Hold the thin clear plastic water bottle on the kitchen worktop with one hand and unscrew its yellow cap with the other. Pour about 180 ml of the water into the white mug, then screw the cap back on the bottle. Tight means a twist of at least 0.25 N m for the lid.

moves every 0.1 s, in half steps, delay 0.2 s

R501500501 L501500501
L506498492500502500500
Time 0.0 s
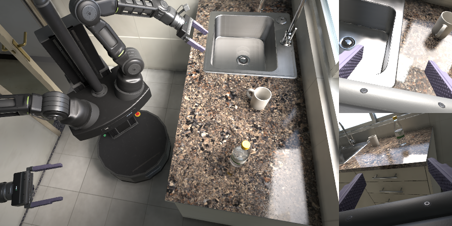C560 R381697297596519522520509403110e289659358 L527700465576563484480500402110e410622436

L513496479500504500500
L525492457499508499500
L534486432497514497500
L540484415497518497500
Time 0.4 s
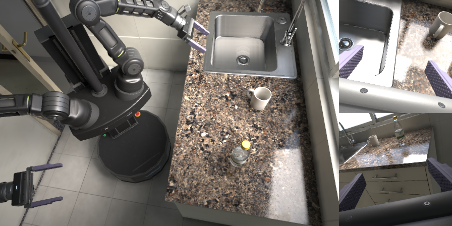C560 R381697297596519522520509403110e289659358 L529699460576562481476500403110e410622436

L542484408499520496500
L541484403499520496500
L538484401497520497500
L535486400496520496500
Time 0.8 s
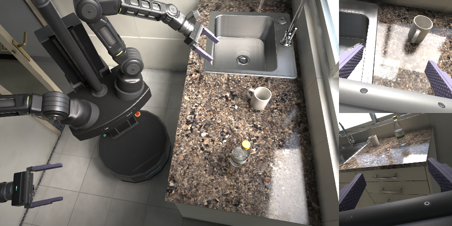C560 R381697297596519522520509403110e289659358 L538696440574560470463499407110e413621441

L531486402496518496500
L525488399497518497500
L522488399499518496500
L518490397497518494500
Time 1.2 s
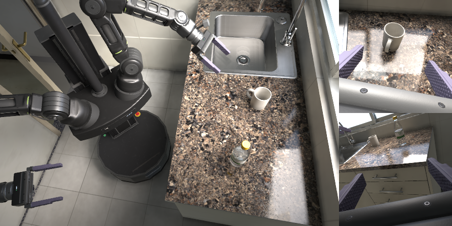C560 R381697297596519522520509403110e289659358 L545693417570558458450498414110e420620445

L514492396496518496500
L507494397497518497500e542496507
L504494397497518497500
L498496397497516497500
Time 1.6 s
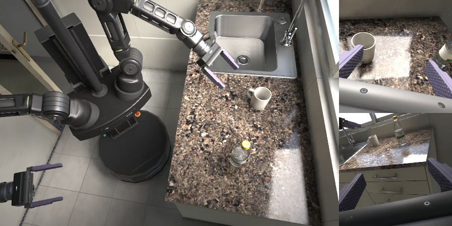C560 R381697297596519522520509403110e289659358 L548691394565555448438499421110e429619448

L493498397497516497500
L487500399499516496500
L481502399499514496500
L477504400497512497500
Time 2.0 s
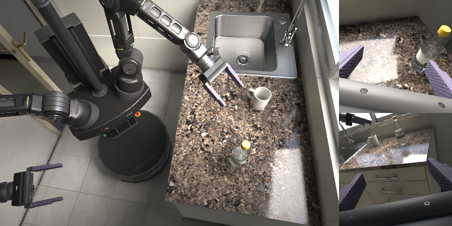C560 R381697297596519522520509403110e289659358 L546691370559553440429499430110e439619449

L474504403497512497500
L474502420499510499500e552512506
L479502446499508499500e542512510
L483502461e532510508
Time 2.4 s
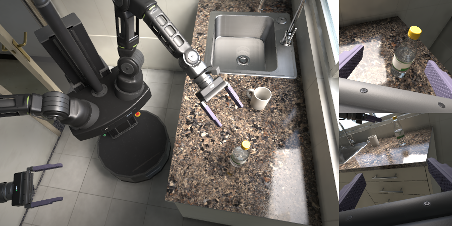C560 R381697297596519522520509403110e289659358 L540692349555552434423500436110e451621450

L485502467499504499500e525508501
L487500471
L489498480
L495500491499502501500
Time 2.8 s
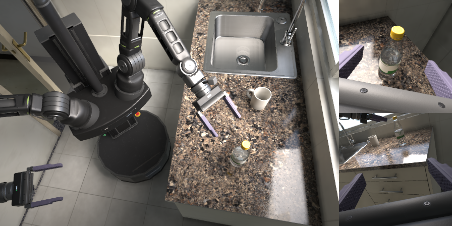C560 R381697297596519522520509403110e289659358 L537693341553551432421500438110e457623450

hold
L500498503
hold
L501502501
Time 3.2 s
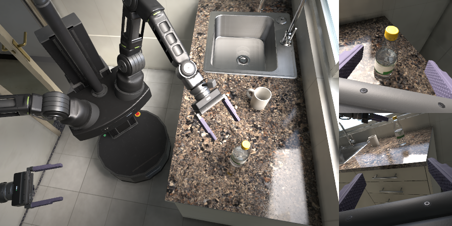C560 R381697297596519522520509403110e289659358 L536693340552551432421500439110e457623450

L506512500500498500500
L510528496
L517548492500496500500
L522560488500494500500
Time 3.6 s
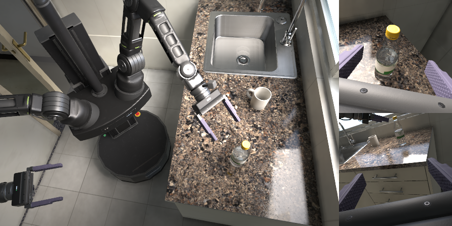C560 R381697297596519522520509403110e289659358 L537697340553551432421500438110e460623448

L522564485500494500500
L520566486500494500500
L519564488501496501500
L517556489501496501500
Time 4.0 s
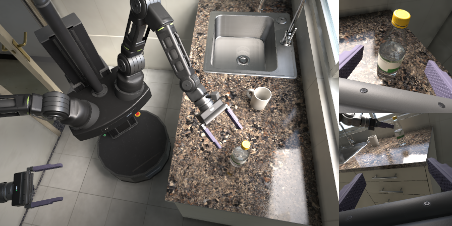C560 R381697297596519522520509403110e289659358 L542711336556552435424500435110e469626439

L513540493
L507524496
L503510500500498500500
hold
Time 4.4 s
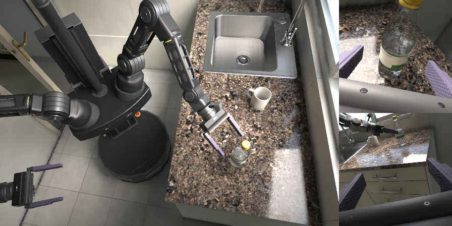C560 R381697297596519522520509403110e289659358 L545721334557553436425500433110e475629433

hold
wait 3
L501498504
hold
hold
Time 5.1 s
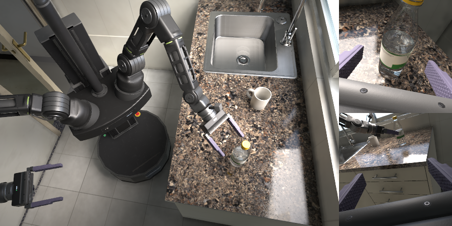C560 R381697297596519522520509403110e289659358 L545721334557553437426500433110e475629432

L504508496500500500497
L510518490
L517526481e521516469
L523530472499500499497e525522462
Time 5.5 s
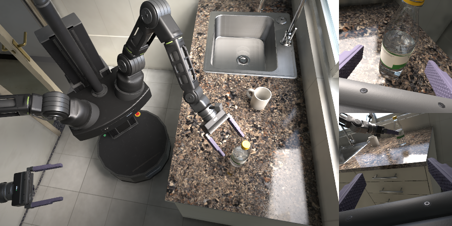C560 R381697297596519522520509403110e289659358 L546722333557553437426500433109e477631430

L526532470e529526464
L528530471500500500497e529528467
L526522472e523524469
L523518475500500500497e518522475
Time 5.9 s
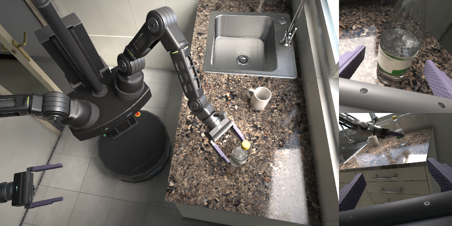C560 R381697297596519522520509403110e289659358 L551729327557552437426500433101e483636422

L516510482e512516483
L509504492499500499497e507508490
L504500499
L501500501500500500497
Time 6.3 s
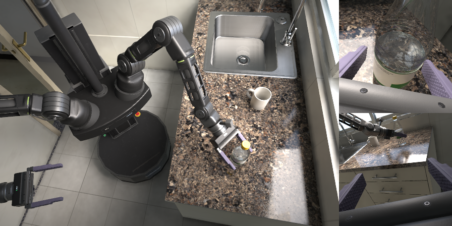C560 R381697296596519522520509403110e289659358 L556733322557553437426500433095e486640418

hold
L500498503500500500497
hold
L500498503500500500497
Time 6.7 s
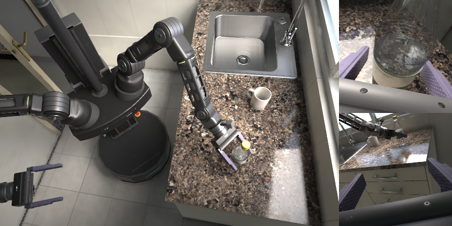C560 R381697297596519522520509403110e289659358 L556733321557553437426500433089e486640418

hold
L499498501500500500497
hold
L500498503500500500497
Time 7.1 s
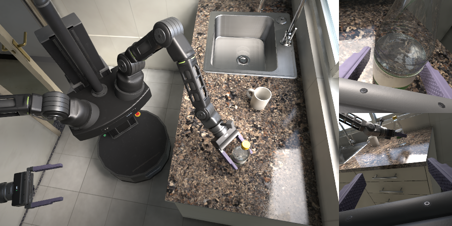C560 R381697297596519522520509403110e289659358 L556733321557553437426500433083e486640418

hold
L500498503500500500497
hold
L500498503499500499497
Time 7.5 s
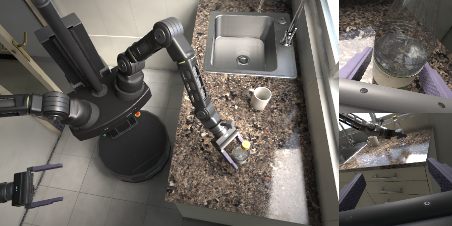C560 R381697297596519522520509403110e289659358 L556733321557553437426501433077e486640418

hold
L500498503499500501497
L499498501
L499498501500500500497
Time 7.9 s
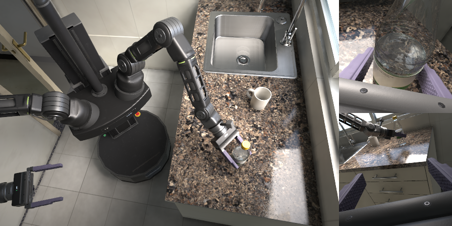C560 R381697297596519522520509403110e289659358 L556733321557552437426501433071e486640418

hold
L500498503500500500497
hold
L500498503500500500497
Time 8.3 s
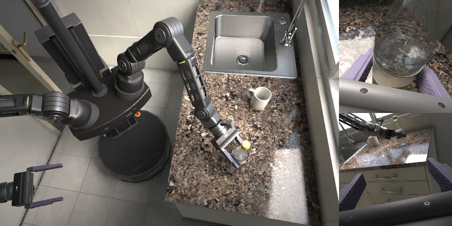C560 R381697297596519522520509403110e289659358 L556733321557552437426500433065e486640418

hold
L499498501500500500497
hold
L500498503500500500497
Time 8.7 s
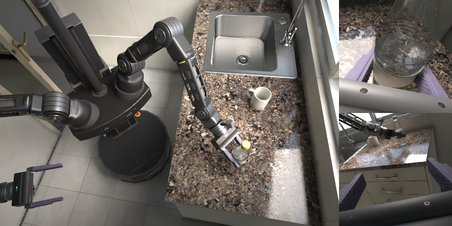C560 R381697297596519522520509403110e289659358 L556733321557553437426500433062e486640418

hold
L500498503500500500497
L500498503500500500497
L500498503500500500497
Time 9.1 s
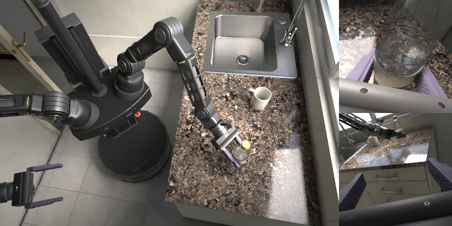C560 R381697297596519522520509403110e289659358 L556733321557553437426500433060e486640418

R501496504
R512494510499500501500 L500494503500500500497
R528492518498500504500 L498488504500502497500
R552484531500500506500 L500476508502502496497
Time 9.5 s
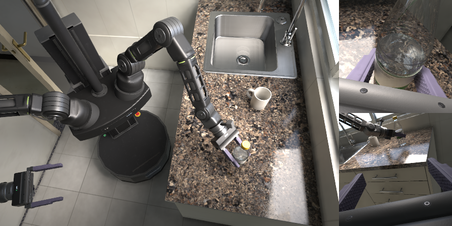C560 R383697297596520522520509402110e289659358 L556733321557553437426500433059e486640418

R574478543500500508500 L501468516503504494500
R585476549498500510500e524462511 L499462525504506490497
R591476552498500510500e524468508 L501462535507508485500
R591474552498500510500e525468503 L499466537509508483500
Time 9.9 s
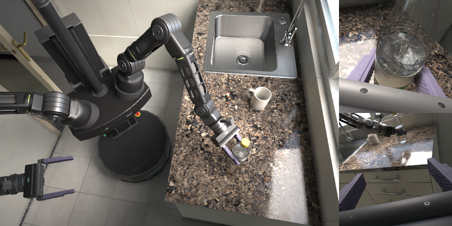C560 R398693305594526522520510403110e293651361 L556727325558551436424506435058e483636422

R591474552498500510500e527468499 L500470538509508483500
R591476552498500510500e530470494 L499472537509510483500
R589476550498500510500e534470490 L499476537507510485500
R589474550500500508500e540468487 L498476535507508485500
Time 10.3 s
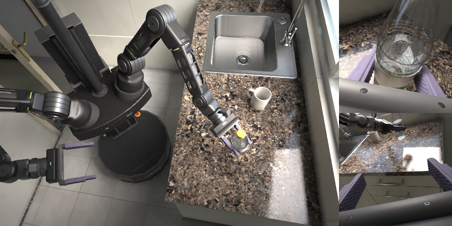C560 R418688316591534522520510402110e300644361 L556721333560548436421520442058e479632429

R591474552500500508500e544466486 L499478537509508483500
R591476552498500510500e553464486 L499478537509510483500
R591476549498500510500e560462487 L498480538510510485500
R592474550500500508500 L498482538510508485500
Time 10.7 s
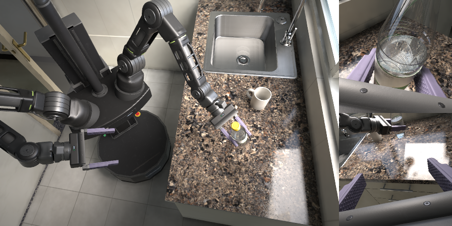C560 R439683327588542522519511403110e310636358 L556717340561545435421534449058e476630435

R591474552500500508500 L499482537509508483500
R589476550498502507500 L498482535507510485500
R591476549498502507500 L498482535507510485500
R592476550500500508500 L496484537509508483500
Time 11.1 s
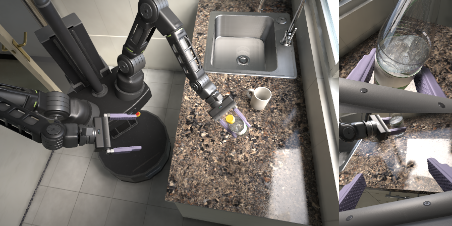C560 R459679338585549522518513402110e326627357 L556713349562542434422547457058e472628440

R594478549500500508500 L499484537509508483500
R592480550498500507500 L498482535509510483500
R592480550498500507500 L496486537509508483500
R592480550500502508500 L496484537509508483500
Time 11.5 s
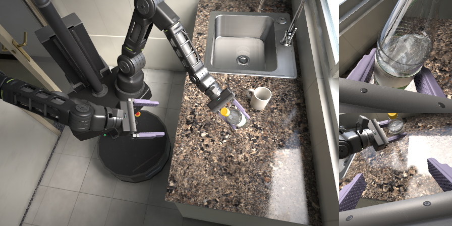C560 R480676349581555522517513402110e347621362 L556710356562539432426559467058e468626445

R592484548500502508500e599498541 L498484535509510483500
R592488548498502507500e601506545 L498486535507510485500
R591492546500502506500e597514541 L498488535507508485500
R580498540501502504500 L496488531509506486500
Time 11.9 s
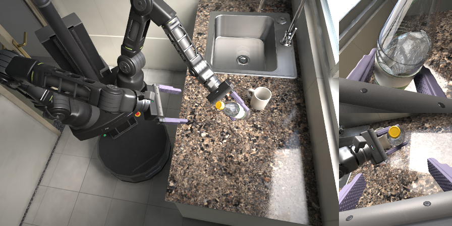C560 R501673359576561521515514402110e369620370 L556708364562535430433570476058e464625448

R564504530501502504500 L495490524506506489500
R542506518 L495492515503504492500
R524506511501500499500 L497494508503502494500
L497494506
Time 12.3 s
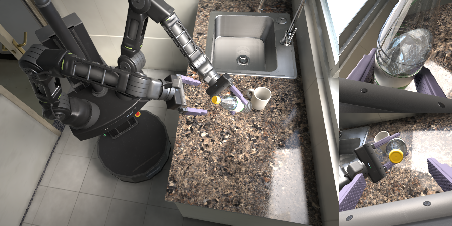C560 R516675366574564521513516402110e385625375 L556706370562533429438576482058e462624450

R499498501
hold
hold
hold
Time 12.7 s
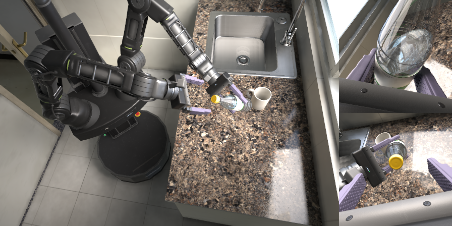C560 R518675367574564521514516402110e386625375 L556706371562533429439577483058e462624451

hold
R494496500 L496496498
R493496498 L494494497
R494496500
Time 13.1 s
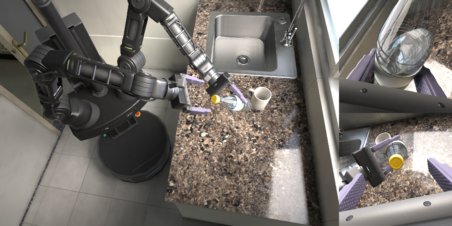C560 R518675367574564521514516402110e385625375 L556706370562533429439577483058e462624450

hold
L496496501
hold
R499500501500500500492
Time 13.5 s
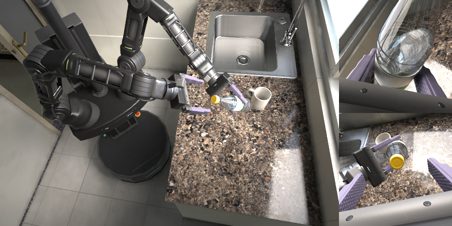C560 R517675366574564521514516402110e385625375 L556706370562534429439577483058e461624451

R504504502
R510510502
R517514503
R522518506
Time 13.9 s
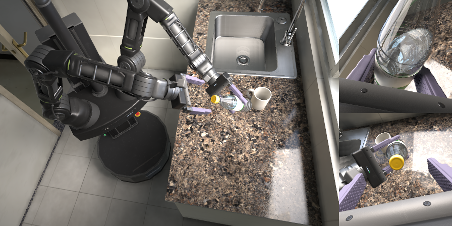C560 R519676367574564521514516402110e387626375 L555706370562533429439577483058e461624451

R525520506500502500492
R524518505
R518516505499500499492
R513512505
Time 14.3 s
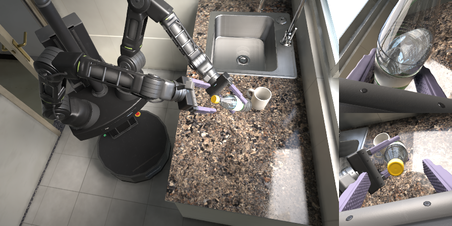C560 R525681368574564521513517402094e393629376 L556706370562533429439577483059e461624451

R507508504501500499492
R504504504
R501500501500500500492
hold
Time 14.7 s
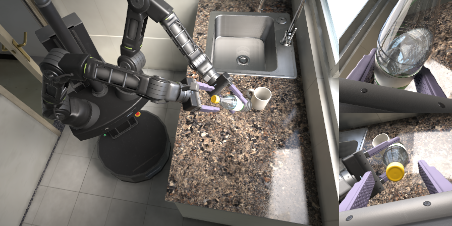C560 R528684369574564521513517402078e395630376 L555706370562533429439577483059e461624451

R496498498499500499492
hold
R496496501500500500492
hold
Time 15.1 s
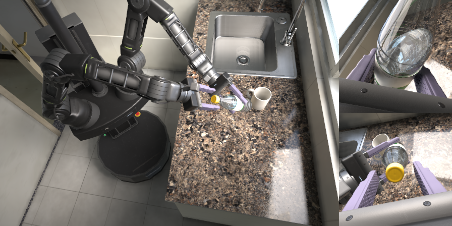C560 R528684368574564521513516402062e395630376 L555706370562533429439577483059e461624451

R497498500500500500492
hold
R496498501500500500492
hold
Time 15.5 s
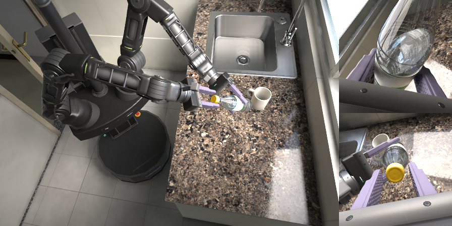C560 R528684368574564521513516402046e396630376 L555706370562533429439577483059e461624451

R496498501500500500492
R497498500
R497498500500500500492
hold
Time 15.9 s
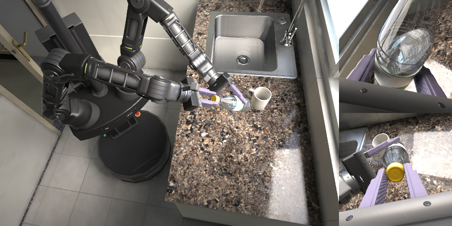C560 R528684369574564521513516402031e396630376 L555706370562533429439577483059e461624451

R497498500499500499492
R497498500496496498500
R497498500487490495500
R497498500475480491500 L496498501500502500500
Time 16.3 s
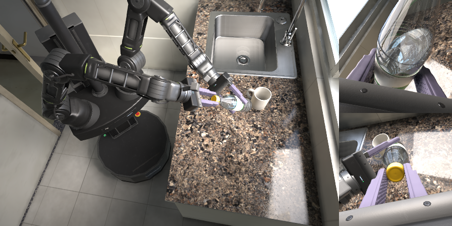C560 R528683368574564521514516402030e396630376 L556706370562533429439577482059e461624451

R497498500462468489500
R496496501451458486500 L497498500501500499497
R494496500438448481500 L497498500503502500500
R494496500428440480500
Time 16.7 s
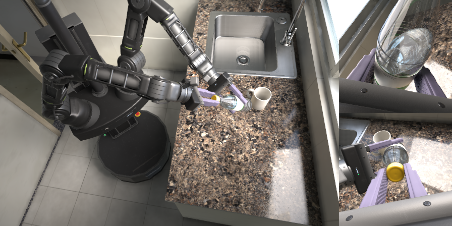C560 R528684369574564521536489407030e395630374 L556706370563532429439577481058e462624450

R497496500426436480500
R497496500426436480500
R496496498426436477500
R494496500426436477500 L496494501499500499497
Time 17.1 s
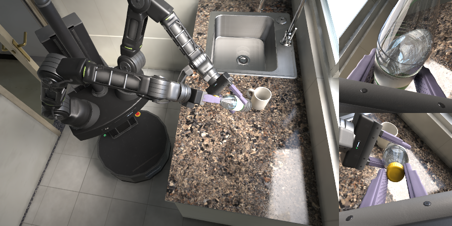C560 R528684369574564521565440453030e394630369 L556706370561534429438577484058e461624451

R494496500426436480500
R496496501426436480500
R497498500424436478500
R496498498424436478500
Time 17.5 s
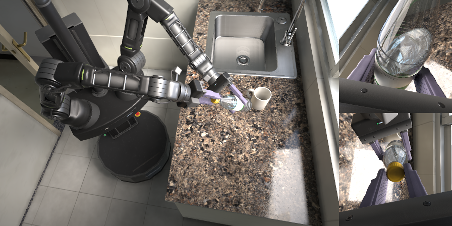C560 R528683369574564521559424527030e393630365 L555706370561533428438577483057e461624451

R496498498427436478500 L497496500501500499497
R496496498426436480500
R494496500424436478500 L497496500500500500500
R496496501426436480500
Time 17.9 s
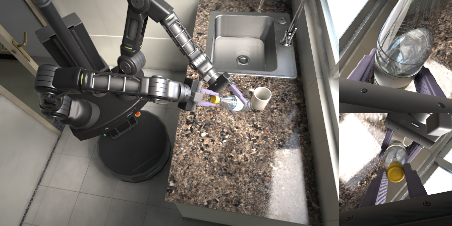C560 R527683368574564521519451585030e393631359 L555706370562534429439577483057e461624451

R496498501426436480500
R494498500427436478500e499504487
R494498500426436480500
R496496501424436478500
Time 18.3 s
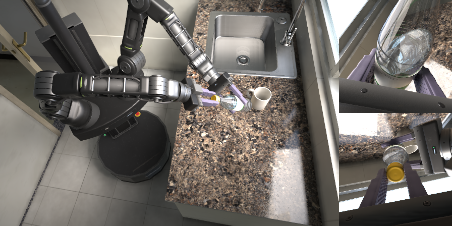C560 R527683368574564521468506595030e392633356 L555706370561534429439577483057e461624451

R494498500424436478500
R496498498426436480500
R496498498426436480500
R494498500427438478500
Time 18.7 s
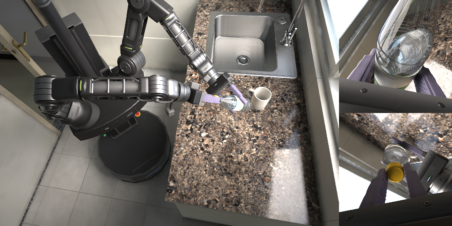C560 R527683368574564521436558550030e392634351 L555706370561534429439577483057e461624451

R494496500427438478500
R494496500428440480500
R497498500440448483500 L497498503
R494496500458464488500
